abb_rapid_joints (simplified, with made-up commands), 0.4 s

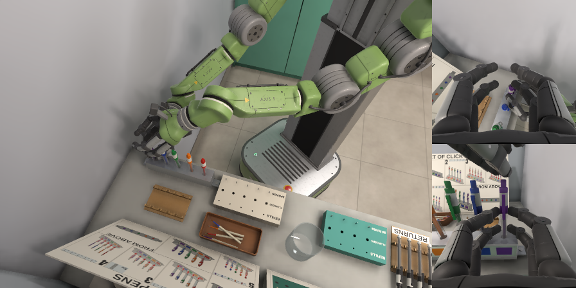R joints 8 3 29 29 133 -59 -23, 662 -108 84, 82 58 -1, 58 -82 0, 10, tips 18 -13 146, 18 13 147, -18 12 147, -18 -13 147. L joints -23 4 38 61 26 -56 88, 678 -95 183, 70 -45 -56, -57 -82 -5, 21, tips 18 19 147, 18 -18 147, -18 -17 147, -18 23 149. Torso joints 752. Base. Camera 745 354 833, -29 -42 -86, -80 59 -2
T_ROB_R: MoveAbsJ [8.3,3.5,28.6,28.8,132.7,-59.0,-23.4], v10, fine, tool0;
T_ROB_R: g_MoveTo 10.5;
T_ROB_R: Set_thumb [18.4,-13.1,146.3];
T_ROB_R: Set_index [18.4,13.4,146.5];
T_ROB_R: Set_middle [-18.4,12.3,147.1];
T_ROB_R: Set_ring [-18.4,-12.9,146.6];
T_ROB_L: MoveAbsJ [-22.9,4.1,38.0,60.9,26.2,-55.7,88.0], v10, fine, tool0;
T_ROB_L: g_MoveTo 20.8;
T_ROB_L: Set_thumb [17.9,18.6,147.1];
T_ROB_L: Set_index [18.4,-18.3,146.7];
T_ROB_L: Set_middle [-18.4,-17.3,146.8];
T_ROB_L: Set_ring [-18.4,22.5,149.5];
Set_torso [752.3];
Set_base [0.0,0.0,0.0];

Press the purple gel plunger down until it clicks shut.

T_ROB_R: MoveAbsJ [9.9,0.2,30.5,30.5,131.6,-60.3,-21.9], v40, fine, tool0;
T_ROB_R: g_MoveTo 15.9;
T_ROB_R: Set_thumb [18.4,-16.0,145.3];
T_ROB_R: Set_index [18.4,16.2,145.5];
T_ROB_R: Set_middle [-18.4,16.1,146.1];
T_ROB_R: Set_ring [-18.4,-16.8,145.6];
T_ROB_L: MoveAbsJ [-21.9,-9.6,48.1,77.5,30.1,-71.0,94.7], v300, fine, tool0;
T_ROB_L: g_MoveTo 20.7;
T_ROB_L: Set_thumb [17.9,18.4,147.1];
T_ROB_L: Set_index [18.4,-18.4,146.6];
T_ROB_L: Set_middle [-18.4,-17.4,146.7];
T_ROB_L: Set_ring [-18.4,19.2,147.6];
Set_torso [755.3];
